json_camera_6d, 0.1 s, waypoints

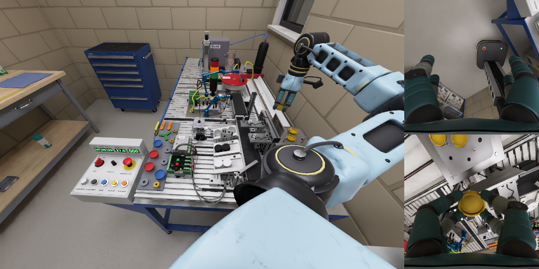R 337 -126 580, -1 70 72, -48 62 -61, 25, tips 19 -21 130, 19 21 131, -19 21 130, -19 -21 130. L -445 234 144, 0 70 72, 70 -51 50, 112, tips 19 66 131, 19 -66 131, -19 -66 131, -19 66 131. Base. Head -46 46. Camera 570, 0 -70 -72
{"right": {"position": [0.337, -0.126, 0.580], "rotation": [0.875, 0.353, -0.330, -0.483, 0.623, -0.615], "gripper": 0.025, "thumb": [0.019, -0.021, 0.130], "index": [0.019, 0.021, 0.131], "middle": [-0.019, 0.021, 0.130], "ring": [-0.019, -0.021, 0.130]}, "left": {"position": [-0.445, 0.234, 0.144], "rotation": [-0.716, -0.500, 0.487, 0.698, -0.514, 0.499], "gripper": 0.112, "thumb": [0.019, 0.066, 0.131], "index": [0.019, -0.066, 0.131], "middle": [-0.019, -0.066, 0.131], "ring": [-0.019, 0.066, 0.131]}, "base": [0.000, 0.000, 0.000], "head": [-0.799, 0.800]}

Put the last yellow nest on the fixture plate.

{"right": {"position": [0.417, -0.119, 0.615], "rotation": [0.856, 0.374, -0.358, -0.518, 0.616, -0.594], "gripper": 0.011, "thumb": [0.019, -0.010, 0.126], "index": [0.020, 0.003, 0.124], "middle": [-0.018, 0.004, 0.124], "ring": [-0.018, -0.003, 0.124]}, "left": {"position": [-0.445, 0.234, 0.144], "rotation": [-0.716, -0.500, 0.486, 0.698, -0.514, 0.499], "gripper": 0.112, "thumb": [0.019, 0.066, 0.131], "index": [0.019, -0.066, 0.131], "middle": [-0.019, -0.066, 0.131], "ring": [-0.019, 0.066, 0.131]}, "base": [0.000, 0.000, 0.001], "head": [-0.802, 0.794]}
